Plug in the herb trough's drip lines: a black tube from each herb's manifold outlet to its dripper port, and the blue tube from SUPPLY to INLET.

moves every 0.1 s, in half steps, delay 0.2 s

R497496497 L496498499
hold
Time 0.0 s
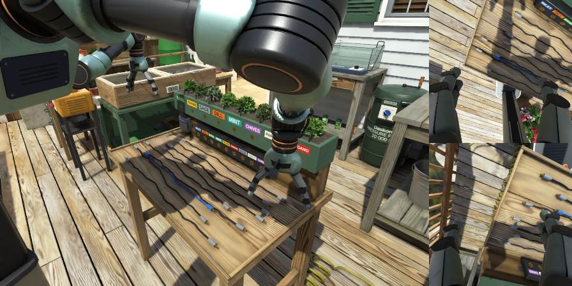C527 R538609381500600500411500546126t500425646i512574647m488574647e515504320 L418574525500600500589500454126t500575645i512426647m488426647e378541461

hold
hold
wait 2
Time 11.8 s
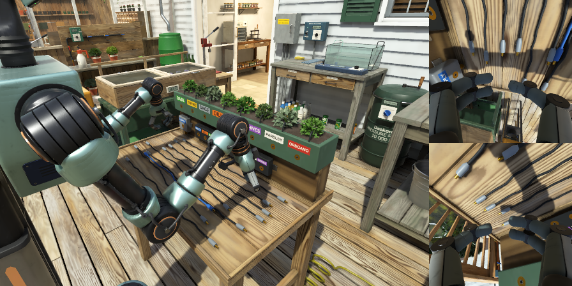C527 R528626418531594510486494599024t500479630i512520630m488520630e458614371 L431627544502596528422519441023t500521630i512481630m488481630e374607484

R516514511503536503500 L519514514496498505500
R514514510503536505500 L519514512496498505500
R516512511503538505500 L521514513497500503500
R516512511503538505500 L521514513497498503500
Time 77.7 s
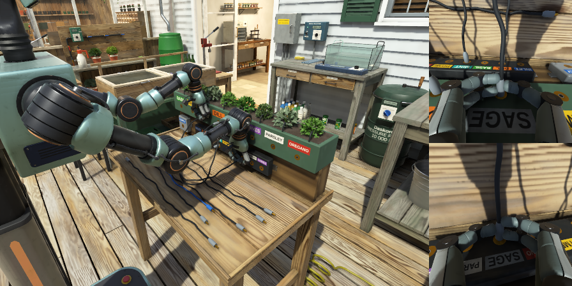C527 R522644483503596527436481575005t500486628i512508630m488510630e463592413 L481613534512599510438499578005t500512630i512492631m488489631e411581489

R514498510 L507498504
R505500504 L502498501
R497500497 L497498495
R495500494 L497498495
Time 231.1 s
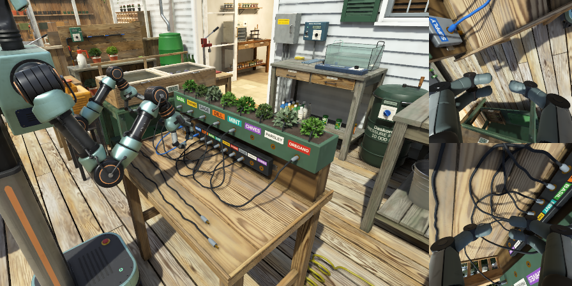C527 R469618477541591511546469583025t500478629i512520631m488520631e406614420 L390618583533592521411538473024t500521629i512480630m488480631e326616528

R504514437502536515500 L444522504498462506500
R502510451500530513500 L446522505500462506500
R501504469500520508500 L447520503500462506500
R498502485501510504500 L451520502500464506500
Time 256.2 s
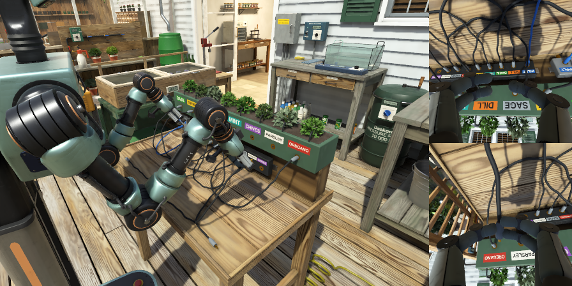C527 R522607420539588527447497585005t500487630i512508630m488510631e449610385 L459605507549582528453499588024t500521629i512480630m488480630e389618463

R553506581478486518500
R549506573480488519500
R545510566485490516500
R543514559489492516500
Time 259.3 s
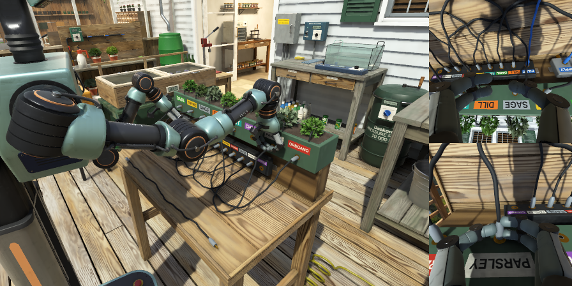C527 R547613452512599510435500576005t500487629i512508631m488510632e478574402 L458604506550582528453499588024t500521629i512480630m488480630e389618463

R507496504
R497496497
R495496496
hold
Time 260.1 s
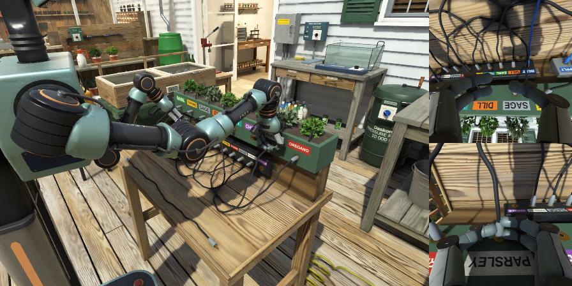C527 R547613453513599511435500576005t500487629i512508630m488509632e477576402 L459604507549582528453499588024t500521629i512480630m488480630e389618463

Rt500504496i500501497m500499496 L487506509492472498500
R497496497t500493501i500511500m500509499 L486506511489466495500
R495488496t500491501i500513500m500511499 L484506512487462494500
R493476496t500490502i500512501m500511500 L484506512489462495500
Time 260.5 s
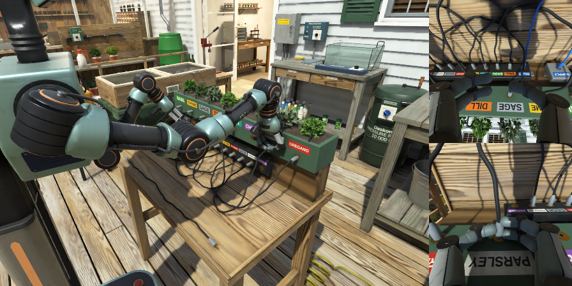C527 R547613452512599511435500576006t500487629i512509630m488511631e477576402 L457606508546583531440503580024t500521629i512480630m488480630e389618461

R488462490500504500500t500495500i500506501m500506500 L483508514489462495500
R483458480501510498500t500499499i500501500m500501500 L486508512491462495500
R475474465499522498500t500501499 L485506514491462495500
R470498453499532498500 L486506512491462495500
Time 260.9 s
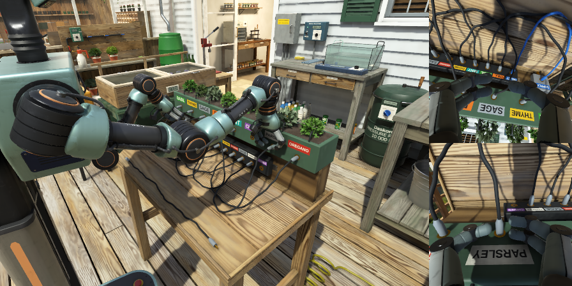C527 R546607451513599511436500577026t500477630i512521631m488521630e476577402 L454607511540584536421512561024t500521629i512480630m488480630e388618461

R467510448502538494500t500501500 L485508514492462493500
R466512448505538489500 L485508514492462491500
R466514448508536488500 L483508516494462492500
R466512452512534489500 L483506516495462494500
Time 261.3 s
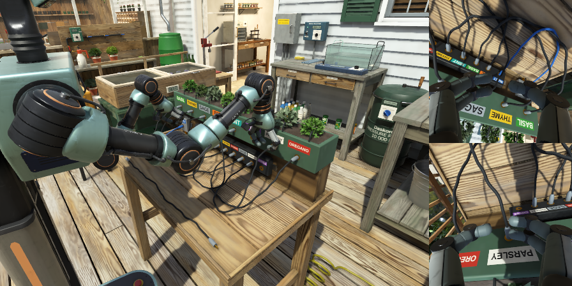C527 R540607442519598508455501589025t500478629i512520631m488520630e468589399 L451609515533585541409518536024t500521629i512480630m488480630e388619461

R468512453515534492500 L483508514497462497500
R471514452518534495500 L485508514497462495500
R471516450518534497500 L483508514495462490500
R469518451517534499500 L483508516494464486500
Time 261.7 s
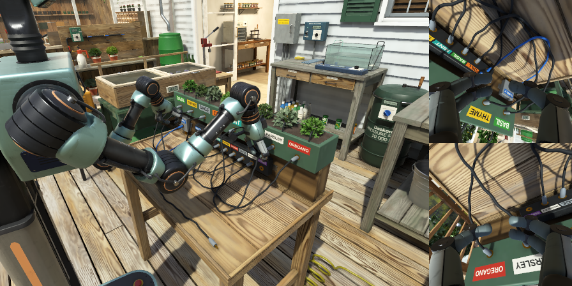C527 R534610432528595511478495597024t500479629i512520630m488520630e459601394 L448611518525585546403523510024t500521629i512480630m488480630e388619461

R466520448516536501500 L480508517491466481500
R466522448514538502500 L481508515490468478500
R466522448512538502500 L483508514488470478500
R466524446508538500500 L485508514486472477500
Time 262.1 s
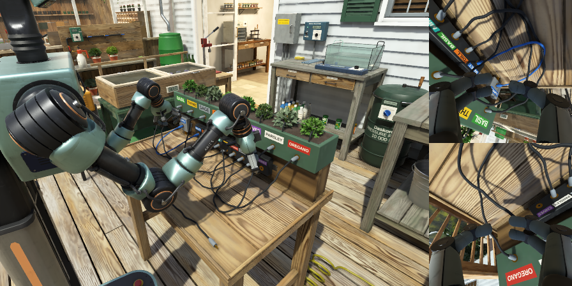C527 R528614422532593516503483598024t500479629i512520630m488520630e451609386 L445613521522585547407533484024t500521629i512480630m488480630e381620469

R464526445506538502500 L485508516484472478500
R464524447503538503500 L483506514481472480500
R465524443501540502500 L486504512478474483500
R465524443499540502500 L488504511479476487500
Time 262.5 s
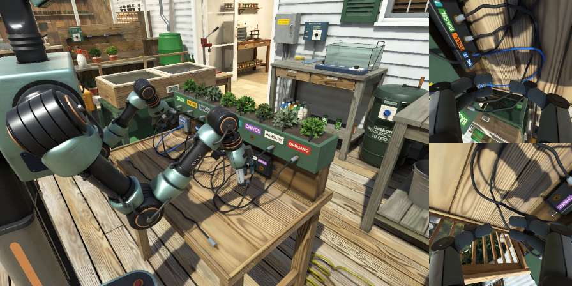C527 R521619411535593512529477593024t500479629i512520630m488520630e443615379 L442615525526586543418544462024t500521629i512480630m488480630e369618485

R465524443498540501500 L492502506485484493500
R466524448498538501500 L496500501492492498500
R470520453498534501500
R478516462498526501500
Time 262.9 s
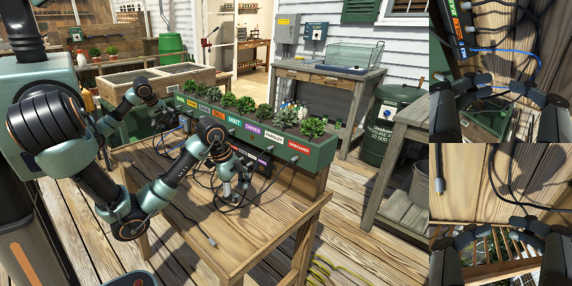C527 R515624401536593503551477583024t500479629i512520630m488520630e436618375 L440616527527589537428544447024t500521629i512480630m488480630e362613495

R486510477498516499500
hold
R498498499
hold
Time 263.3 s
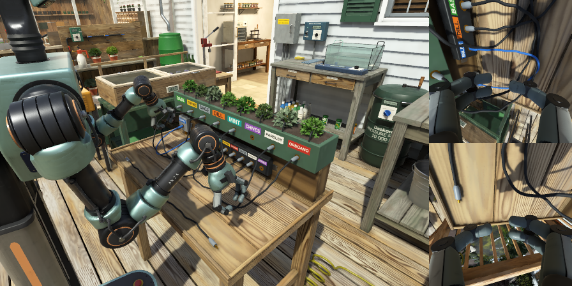C527 R510627393536593495567479572024t500479629i512520630m488520630e430619372 L440616526527589536429544445024t500521629i512480630m488480630e362613496

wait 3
R499500498 L499496498
hold
hold
L499498498
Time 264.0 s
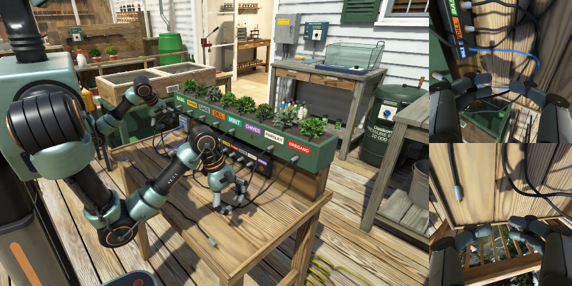C527 R510627393536593495566479572024t500479629i512520630m488520630e430619372 L440616526527589536429544445024t500521629i512480630m488480630e362613496

R499498498
B498504495
B491515480
B484529462
R493494502500500500500 B479538451
B480536454
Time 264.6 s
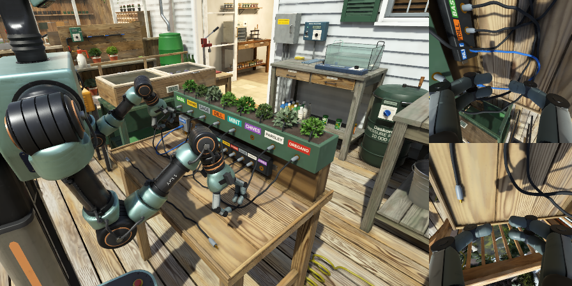C527 R509628391535593494568479570024t500479629i512520630m488520630e427619372 L441616526527589536427544447024t500521629i512480630m488480630e362613497

B485525467
R505504497 B493511484
hold
hold
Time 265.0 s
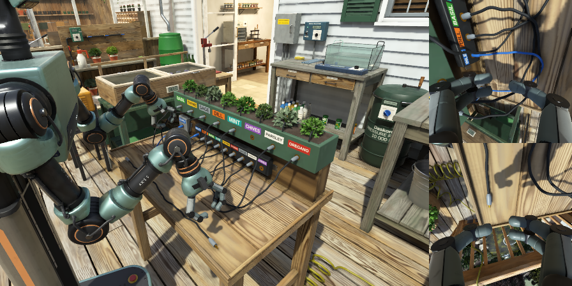C527 R492627386535593489576479561024t500479629i512520630m488520630e411619374 L441616527532589532422544456024t500521629i512480630m488480630e362613508

hold
hold
hold
hold
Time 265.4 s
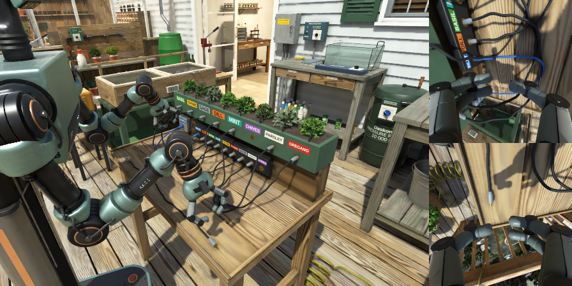C527 R494628384534594490576479561024t500479629i512520630m488520630e411619374 L444616525532589532421544457024t500521629i512480630m488480630e362613507

hold
hold
hold
R496502499499500502500 L483504493
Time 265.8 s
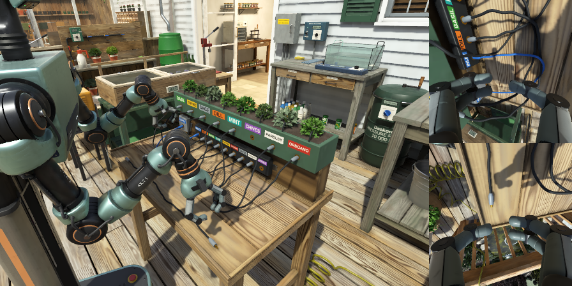C527 R492627385534593489576479561024t500479629i512520630m488520630e410619375 L443616526532589532421544457024t500521629i512480630m488480630e362613508

R494508500499502504500 L464510487497500503500
R493518502500502506500 L439522480494500507500
R493526504500502508500 L421534472492498512500
R495530503497502510500 L412546467489498517500
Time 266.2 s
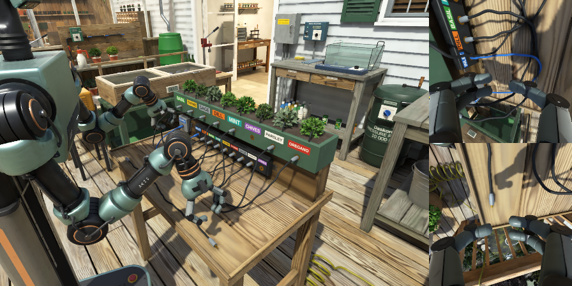C527 R492628384533594489577480561024t500479629i512520630m488520630e410619375 L440617525531590531421543456024t500521629i512480630m488480630e358612509

R496530499495502511500 L412552467485496521500
R499528498495502511500 L416554468484494525500
R501526496493502508500 L416556468483494528500
R504524495493502508500 L417552471488496528500
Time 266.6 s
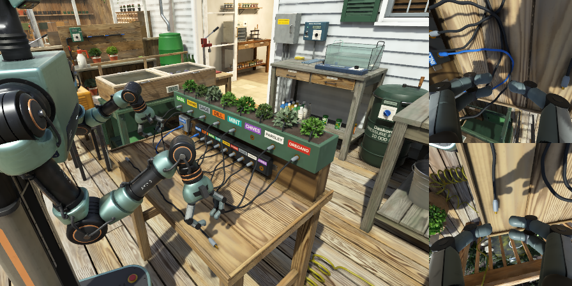C527 R491635385525596486579488560024t500479629i512520630m488520630e411619375 L421628518519595524417528451024t500521629i512480630m488480630e337603518

R502520494493502508500 L418550473490496526500
R501516496494502507500 L433540480494496521500
R501510498 L453526488497496516500
R501506498 L477512493
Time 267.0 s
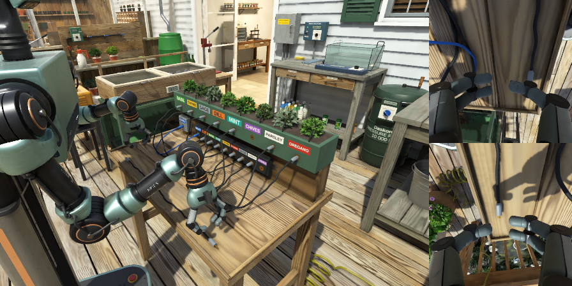C527 R492640384520596481580495559024t500479629i512520630m488520630e412619375 L405638513502599516416510447024t500521629i512480630m488480630e329600517

R499502496500500500500
R499500498 L499498498
L498498499
hold
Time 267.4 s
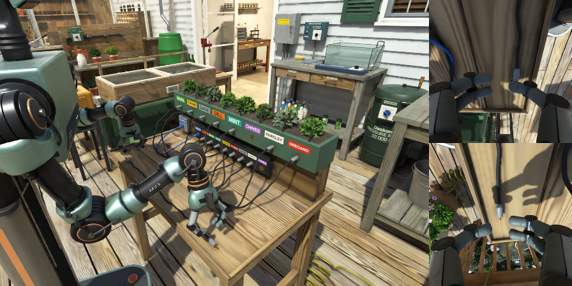C527 R492641384518596480581497559024t500479629i512520630m488520630e412619375 L399642511495599515416504446024t500521629i512480630m488480630e326600514

hold
R500524500504504507500 L481514492501492504500
R502548501506506514500 L464532487501484511500
R502556499504504514500 L458542485501480511500
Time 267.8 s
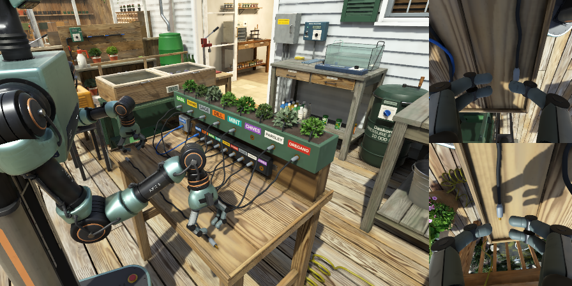C527 R492642384518596480581497559024t500479629i512520630m488520630e413619375 L399642511495599515416504446024t500521629i512480630m488480630e325600513

R502544501502502507500 L468542488502484509500
R505528506 L483538495
R512514510 L498530501499498502500
R521504515 L510516509
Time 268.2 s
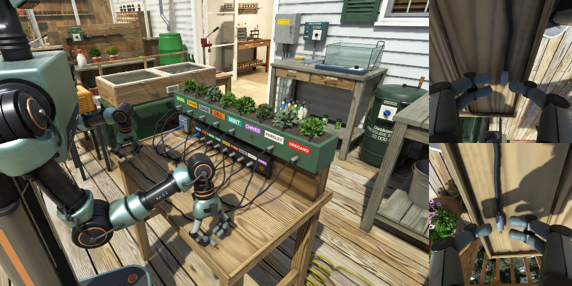C527 R492651385510598482583502556024t500479629i512520630m488520630e415619372 L392649509486598514423499436024t500521629i512480630m488480630e322604505

R524500518 L518504516
R520492516 L525500520
R514480510 L523496520
R500456500499500496500 L514480510501500498500
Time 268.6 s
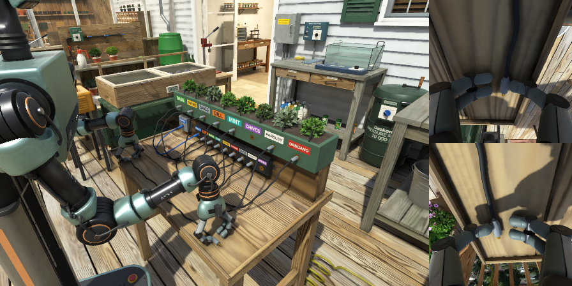C527 R496654388509598482583502556024t500479629i512520630m488520630e418618374 L394654511485598514423498436024t500521629i512480630m488480630e324606502

R490434493497500491500 L502460501501500496500
R486444490497498489500 L492442493500500494500
R492464493498498491500 L486436492498500491500
R497484497 L490456493
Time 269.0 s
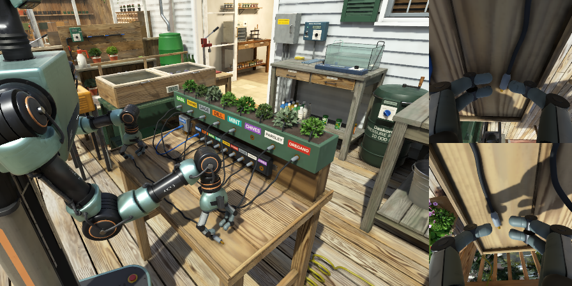C527 R497644388514597481583500556024t500479629i512520630m488520630e418617377 L397649513487598514423499436024t500521629i512480630m488480630e326603511

hold
hold
R499500496 L499498498
hold
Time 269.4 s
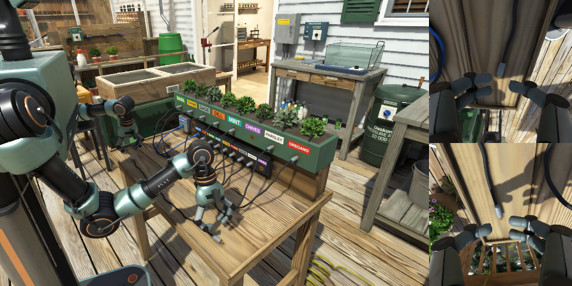C527 R496641388516597480582498557024t500479629i512520630m488520630e418617378 L396642512490599514423501436024t500521629i512480630m488480630e324594521

hold
R496510499500492500500 L499510498501508502500
R497524497499484502500 L499522498501518504500
R495536496497476503500 L497532495501524504500
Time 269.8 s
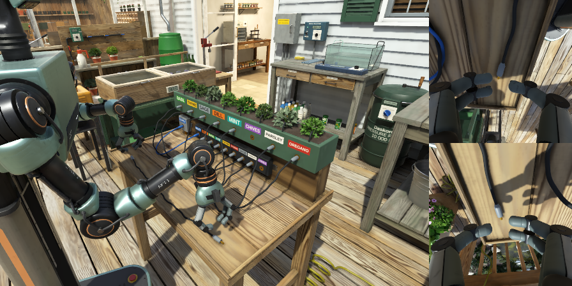C527 R496641388516597480582498557024t500479629i512520630m488520630e418617378 L396642512490599513423501436024t500521629i512480630m488480630e324594521

R495540494495474503500 L497536497503526505500
R494542498496482501500 L497540497503520505500
R497540497496490499500 L499540498501512502500
R498530499 L499532498
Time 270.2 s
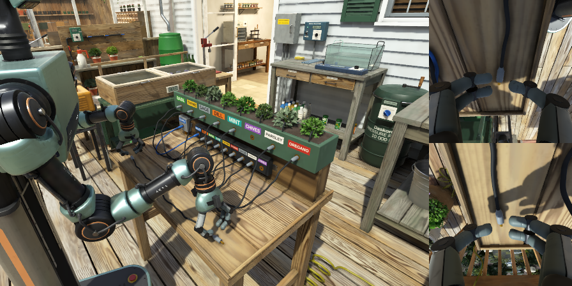C527 R496649387517597481572501570024t500479629i512520630m488520630e413619376 L395649512489598516414498450024t500521629i512480630m488480630e324604505

R498522499 L499522498
R498510499 L498510499
hold
hold
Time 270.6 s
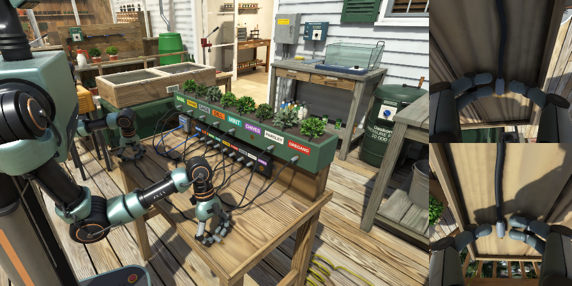C527 R496655387519596480570501572024t500479629i512520630m488520630e412619375 L395655512489598517412498452024t500521629i512480630m488480630e323607500

Li500499502
Rt500504500i500497501m500496500 Lt500496500i500502502m500504500
Rm500495500 Li500503502m500505500
Rt500504500i500497501 Lt500495500i500503501
Rt500503500i500497501m500495500 Lt500496500i500504501m500505500
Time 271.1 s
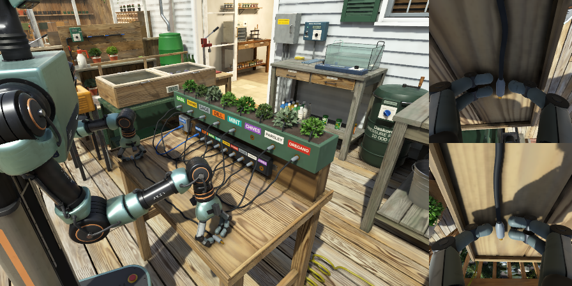C527 R496655387519596480570501571019t500481629i512518629m488517630e412619375 L396655512489598517412498452019t500519630i512482629m488483630e323607500

Rt500503500i500497501m500495500 Li500504501m500505500
Rt500503500i500497501m500495500 Lt500497500m500505500
Rt500503500i500497501m500495500 Lt500497500i500503501m500505500
Rt500504500i500497501m500495500 Lt500501500i500503501m500499500
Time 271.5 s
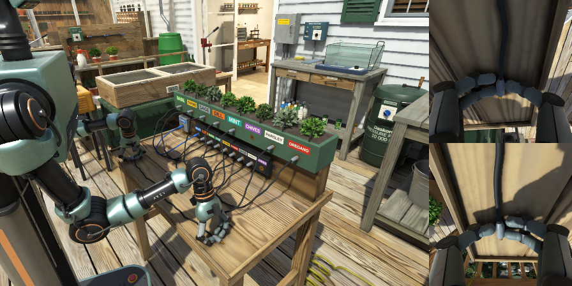C527 R496655387519596480570501571012t500484629i512515629m488513630e412619375 L396655512489598517412498452012t500515630i512486629m488487631e323607500

Rt500499500i500497502m500501500 Li500504502m500499500
Ri500497502 Li500504501
R499502498i500496501 Li500504501
Ri500496501 Lt500498499i500499500m500501499
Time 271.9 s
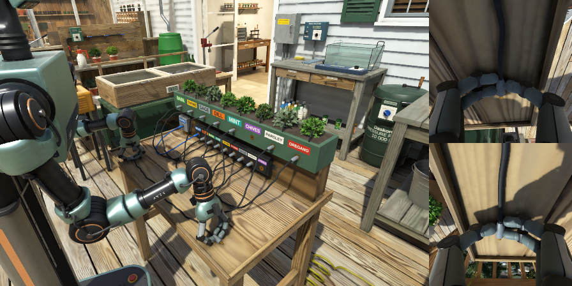C527 R496655387519596480570501572009t500485630i512512630m488511631e412619375 L396655512489598517412499452010t500516630i512489630m488488631e323607500

Ri500496501 Lt500489494i500506497m500508496
Rt500505497i500498499m500497498 Lt500481487i500512492m500515491
Rt500515491i500491495m500489494 Lt500477482i500518489m500519487
Rt500522484i500485489m500482489 Lt500478483m500519488
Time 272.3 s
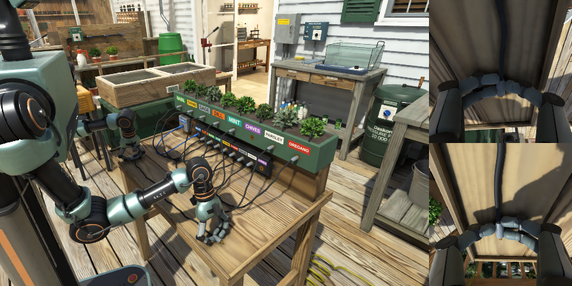C527 R496655388519596480570501571009t500484630i512509630m488512630e412619375 L395655512489598517412498452006t500513628i512490629m488489630e323607500

Rt500523483i500482488m500481488
Rm500480487 Lt500478483m500520488
Rt500523482 Li500519489m500521487
Rt500523482i500481488m500479487 Lt500477482
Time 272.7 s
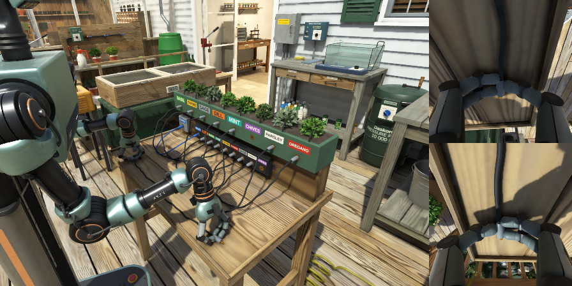C527 R496655387519596480570501571006t500487629i512509630m488512630e412619375 L395655512489598517412498452006t500512629i512491629m488489630e323607500

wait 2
R499500498 L498498499
R498490499 L499488498
R496474501502500501500t500524481i500480487m500478486 L501474496
R491452508508500502500t500523482i500481487m500479487 L505452491499500496500t500479484i500518489m500520488
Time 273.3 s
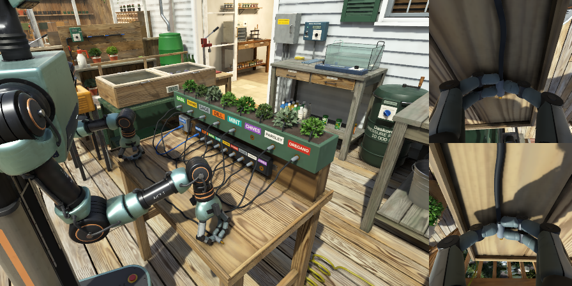C527 R495655387519596480570501571006t500487629i512508630m488512631e412619376 L395655512489598517412498452005t500512629i512491630m488489631e323606500

R486440511513500504500t500520485i500483489m500481489 L504440487500502492500t500482487i500515491m500517490
R489456507t500519487i500485490m500482490 L501456490500502492500t500482488i500515492
L500480494
R498498499
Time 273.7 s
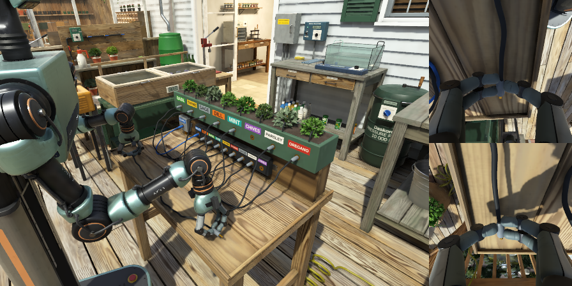C527 R494645389517598486570498571005t500487630i512508631m488512631e414619376 L396646510493598517412501453005t500512629i512491630m488489631e323603508

hold
hold
R498498499
L498500499
